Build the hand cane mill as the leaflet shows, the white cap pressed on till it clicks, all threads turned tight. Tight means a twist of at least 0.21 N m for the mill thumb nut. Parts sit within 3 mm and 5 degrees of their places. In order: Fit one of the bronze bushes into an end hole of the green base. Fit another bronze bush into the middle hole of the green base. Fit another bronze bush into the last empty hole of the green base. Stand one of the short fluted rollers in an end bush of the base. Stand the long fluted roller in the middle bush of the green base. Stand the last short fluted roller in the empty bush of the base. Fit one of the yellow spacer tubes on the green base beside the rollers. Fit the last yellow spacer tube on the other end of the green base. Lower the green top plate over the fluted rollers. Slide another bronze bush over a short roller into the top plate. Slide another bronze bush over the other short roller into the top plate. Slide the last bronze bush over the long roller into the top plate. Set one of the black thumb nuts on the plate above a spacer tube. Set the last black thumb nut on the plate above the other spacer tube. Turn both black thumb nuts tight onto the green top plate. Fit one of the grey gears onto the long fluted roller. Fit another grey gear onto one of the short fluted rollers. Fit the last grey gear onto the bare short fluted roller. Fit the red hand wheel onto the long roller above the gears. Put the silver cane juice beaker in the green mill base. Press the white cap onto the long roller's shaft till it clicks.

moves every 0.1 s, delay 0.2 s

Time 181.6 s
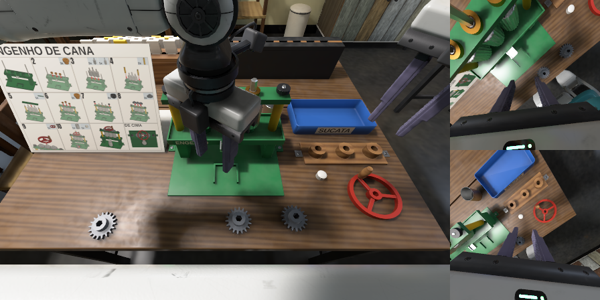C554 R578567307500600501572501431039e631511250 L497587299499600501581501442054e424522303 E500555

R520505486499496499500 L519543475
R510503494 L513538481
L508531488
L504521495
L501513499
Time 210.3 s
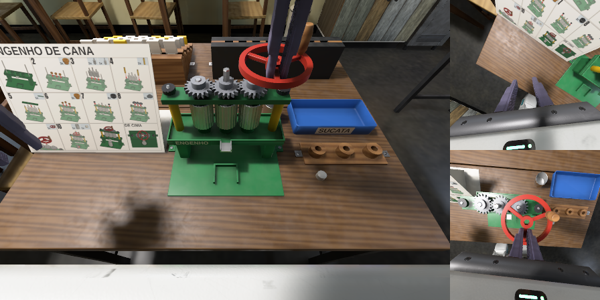C555 R515548327500600499598499483010e579492291 L408571299500600500577500564041e364526243 E500555

R461507514501522500500
R474515511502515500500
R488516506502507500500
R497512502501502500500
R501506501
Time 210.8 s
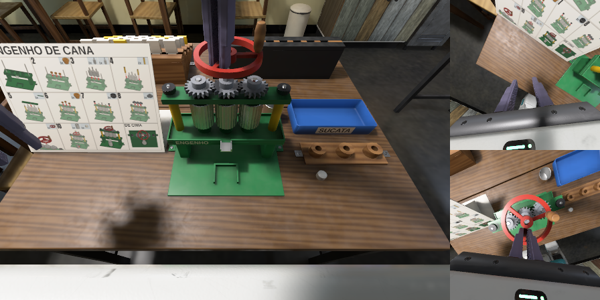C555 R496552333500600500587500451010e560493294 L408571299500600500577500564041e364526243 E500555

hold
R500499500
hold
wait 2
R500502500
R500505500500501500500
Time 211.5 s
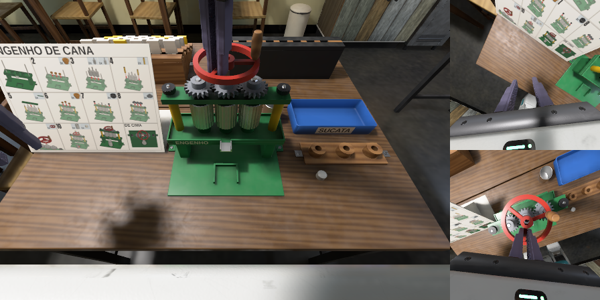C555 R496553334500600500587500450010e560493295 L408571299500600500577500564041e363526243 E500555

R500508500
R501508500
R500505500
R500500500
hold
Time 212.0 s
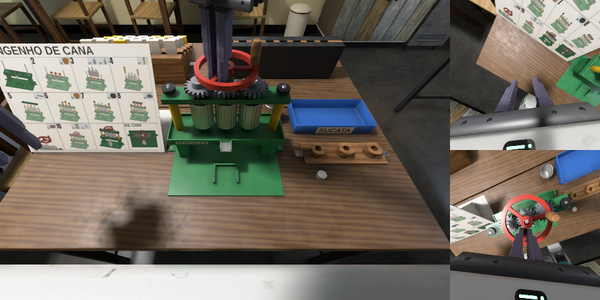C555 R496557334500600499586500450010e561495295 L408571299500600500577500564041e363526243 E500555

hold
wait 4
R500503500
R500508499
R500509499
R500506500
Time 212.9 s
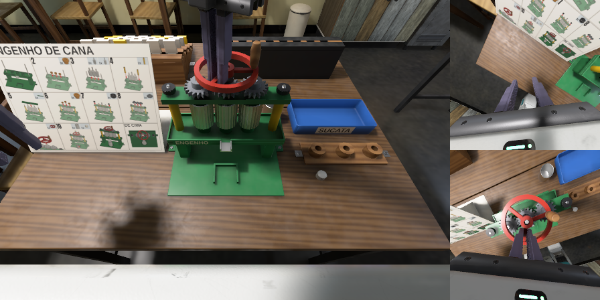C555 R496559334500600500586500450010e561495296 L408571299500600500577500564041e363526243 E500555

R500503500
hold
hold
hold
R500500500501500500511
hold
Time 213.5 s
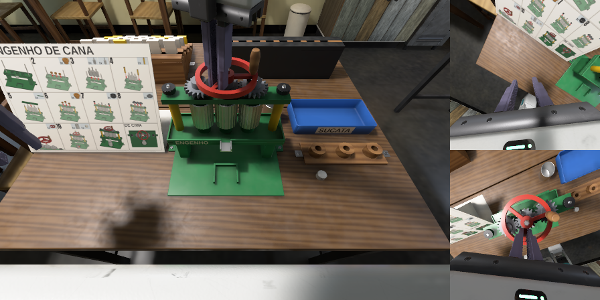C555 R496561334500600499586500450010e561496296 L408571299500600500577500564041e363526243 E500555

hold
hold
hold
R500500499
hold
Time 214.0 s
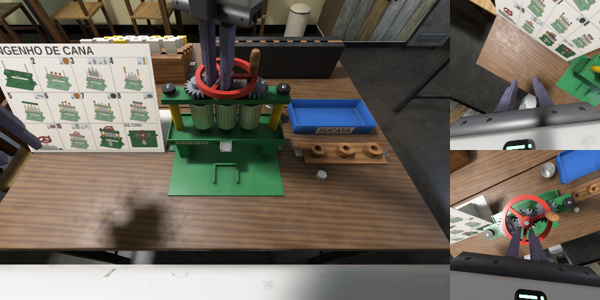C555 R496561334499600500586501450021e562496296 L408571299500600500577500564041e363526243 E500555

hold
R500492500
R500483500499497500540
R501477500499484500540
R503476500498470500540
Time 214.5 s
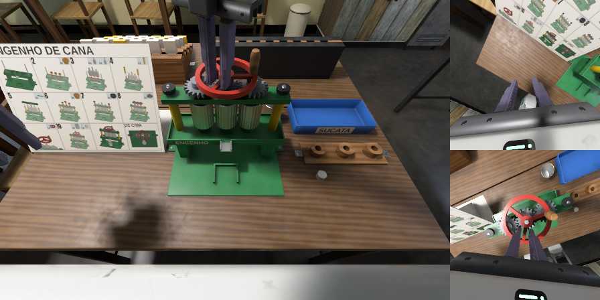C555 R496558334500600500587500451021e561495296 L408571299500600500577500564041e363526243 E500555

R506477500497461500540
R508481501497457500539
R509485502497455500500
R511488502497454500500
R513492504497454499500e497499500
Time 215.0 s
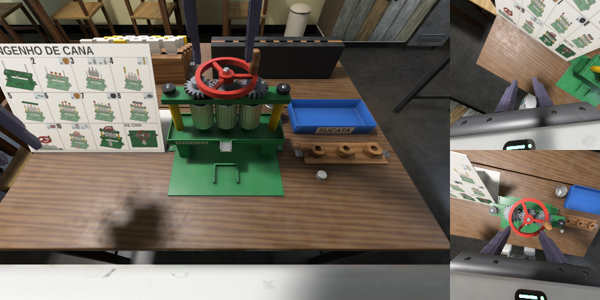C555 R500546334501600495598500522078e559495296 L408571299500600500577500564041e363526243 E500555

R515495506498454498500e497494497
R517497507498454497500e499492495
R518500508498455497500e501494497
R518504511499455497500e506499500
R519507513499454497500e511504502
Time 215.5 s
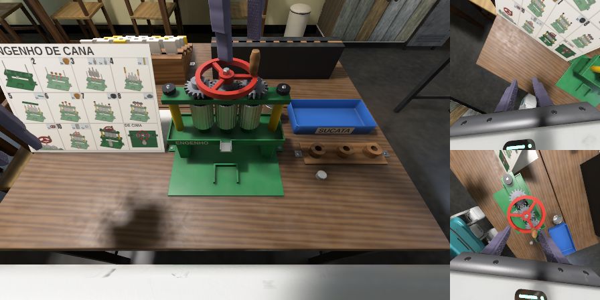C555 R508544337510599495545500589078e558493295 L408571299500600500577500564041e363526243 E500555

R520511515499454497500e515507503
R520515517500455497500
R521519519501455497500
R521522521501454497500
R521527524502454498500
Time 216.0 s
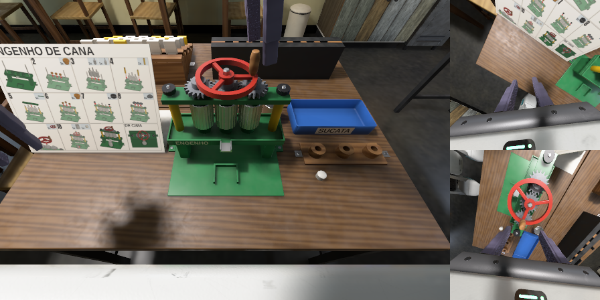C555 R519551346516599507460500592078e568498297 L408571299500600500577500564041e364526243 E500555

R522532526502455498500
R522538529502455498500
R520543531503456499500
R519547530503459499500
R517548529503463499500
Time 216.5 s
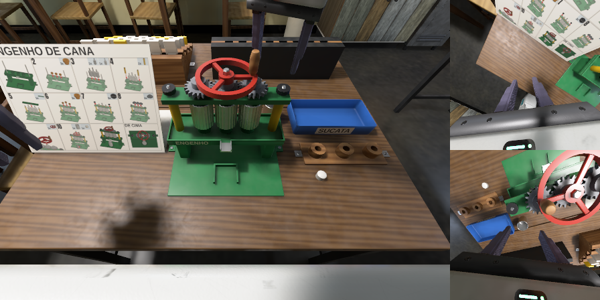C555 R531570362506598521404500528078e584510298 L408571299500600500577500564041e363526243 E500555

R514548526502472500500
R511546522502482500500
R508540516502491500500
R505532509
R502521504
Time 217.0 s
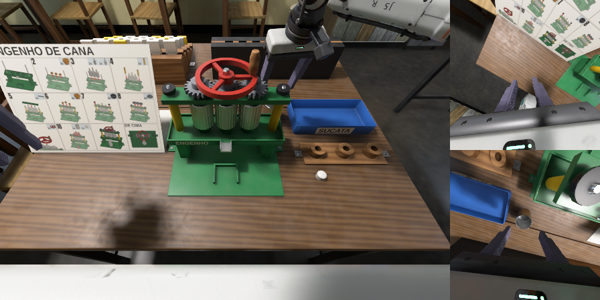C555 R538596374495597525402500482078e589526299 L408571299500600500577500564041e363526243 E500555

R500513501
R500506500
hold
hold
R499508500
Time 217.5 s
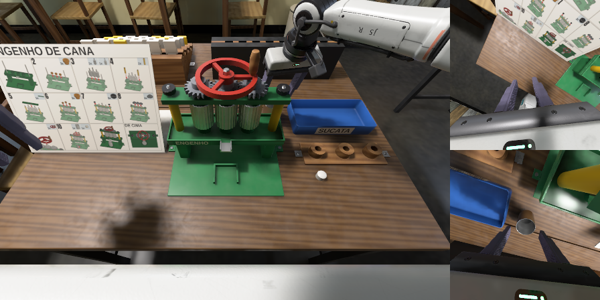C555 R539603376495597526402500482078e589530300 L408571299500600500577500564041e363526243 E500555

R499517501
R500522500499501500500
R500522500
R500517500500500500500
R500512500
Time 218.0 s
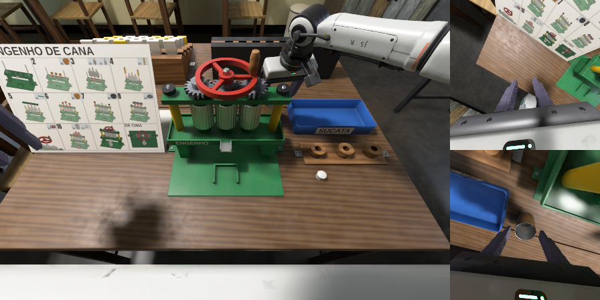C555 R539611376496597525401500483078e587534300 L408571299500600500577500564041e363526243 E500555

R500506500
hold
hold
R501500500500500500474
hold
hold
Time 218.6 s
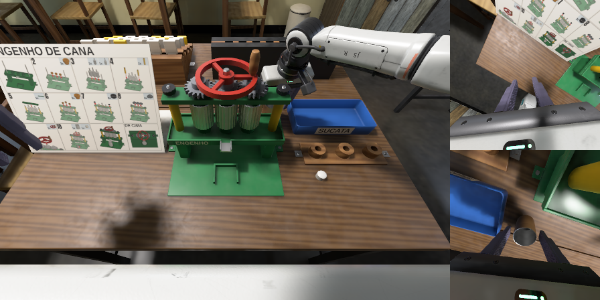C555 R539615376496597525401500483078e587535300 L408571299500600500577500564041e363526243 E500555

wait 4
R500500500500500500494
hold
hold
R501492499
R503482497
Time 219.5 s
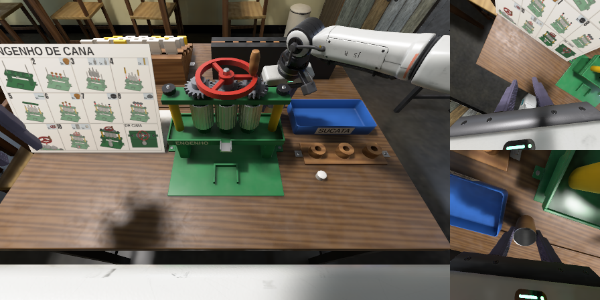C555 R539615376496597525401500483057e587535300 L408571299500600500577500564041e363526243 E500555

R510471489
R518463478
R524462468
R525466460
R522471454
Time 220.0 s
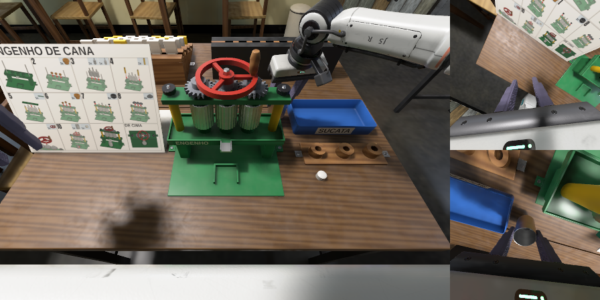C555 R545601369496596526401500483057e600527294 L408571299500600500577500564041e363526243 E500555

R516473449e533485470
R505477446e525487474
R492481445e517489480
R478487448
R467493452
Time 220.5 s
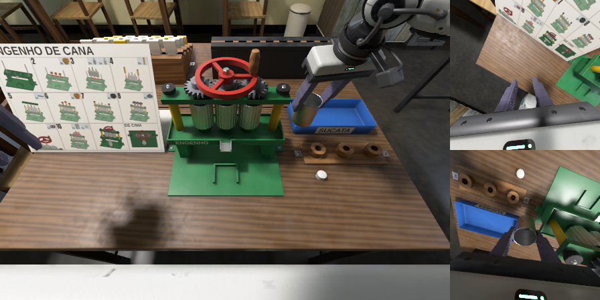C554 R552586342495596526401500483057e617520279 L408571299500600500577500564041e363526243 E500555

R458500458
R452505464499499500500
R450510468
R449515472e458495530
R449520475e454498529
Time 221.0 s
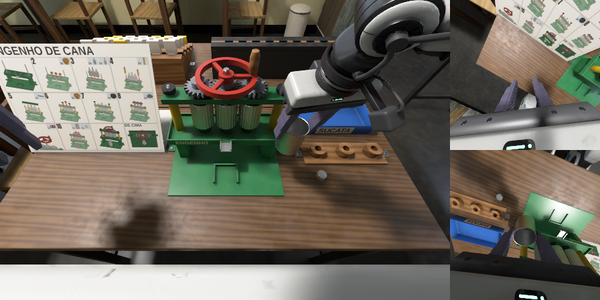C555 R532584318496597526402501483057e606516288 L408571299500600500577500564041e363526243 E500555

R451525478
R457529482
R464531485
R476530490
R486527495
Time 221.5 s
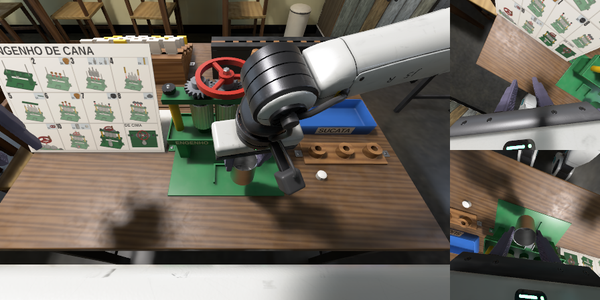C555 R506598306496597525402501483057e579520302 L408571299500600500577500564041e364526243 E500555

R493520498
R498512499
R500505500
hold
hold
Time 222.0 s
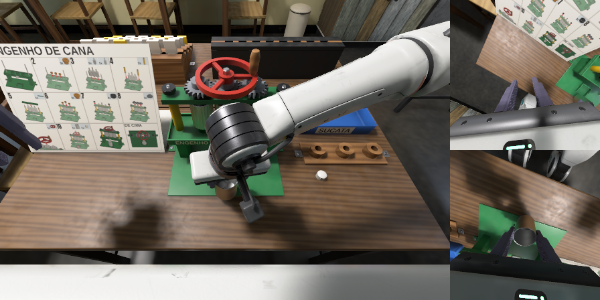C555 R500609304496597525402500482057e574525304 L408571299500600500577500564041e363526243 E500555

hold
R500504508
R501507517
R501506522
R500504524
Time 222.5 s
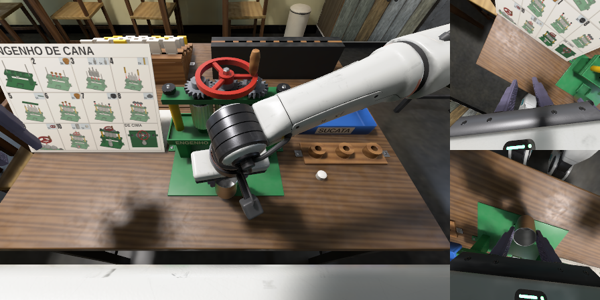C555 R500611307496597525402500482057e574526304 L408571299500600500577500564041e363526243 E500555

R500502520
R500501514
R500501508
R500502503
hold
